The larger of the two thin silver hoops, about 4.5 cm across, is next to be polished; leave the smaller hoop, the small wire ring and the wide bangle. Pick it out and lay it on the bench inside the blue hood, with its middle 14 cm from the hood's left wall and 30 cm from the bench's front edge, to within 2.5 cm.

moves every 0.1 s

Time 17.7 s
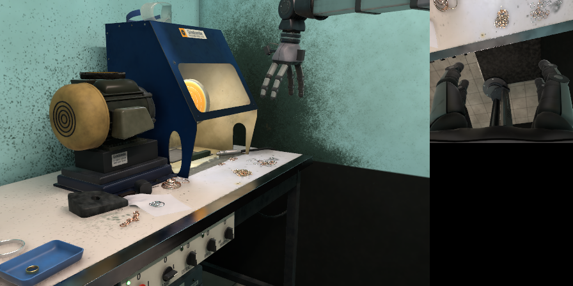C512 R549516541492599507570501572126t518426647i518574647m482574647r482426647e567455515

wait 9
R500500499500499500500
R502501492498494497500t500506500i500494500m500494500r500506500
R504501485496488494500t500512500i500489500m500489500r500511500
R505501479494481491500t500511500i500489500m500489500r500511500
R507500476494476489500t500509499i500489499m500489499r500511499
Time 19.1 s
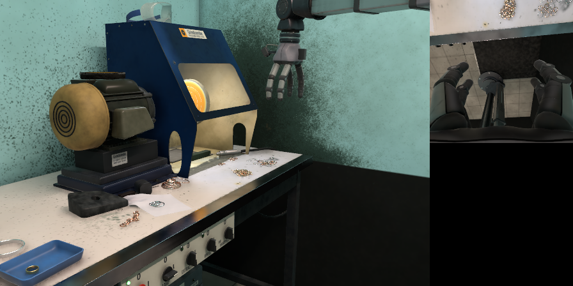C512 R550516535499600501557500582111t518437647i518564647m482564647r482436647e564455513

R509499478494475488500t500506500i500489500m500489500r500511500
R510498481495475488500t500505500i500489500m500489500r500511500
R510497487496474488500t500506500i500488500m500488500r500512500
R510496491497474488500t500507500i500489498m500489498r500511498
R507495497498474488500t500508500i500489494m500489494r500511494
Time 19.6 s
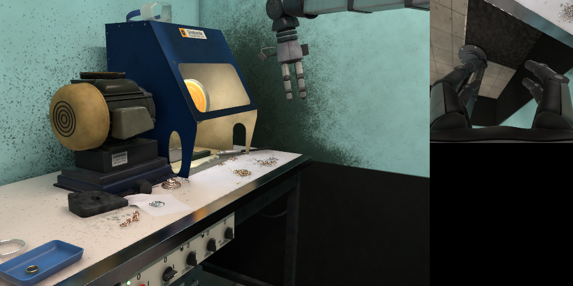C512 R555515526519598497518500598087t518445647i518549647m482549647r482451647e558455507

R505494501500474489500t500508500i500488487m500488487r500512487
R501494505501473490500t500508498i500488486m500488486r500512486
R498493508502473490500t500509494i500489490m500489490r500511490
R493493510502473491500t500509491i500496495m500496495r500504495
R488494512503473493500t500510488i500497499m500497499r500503499
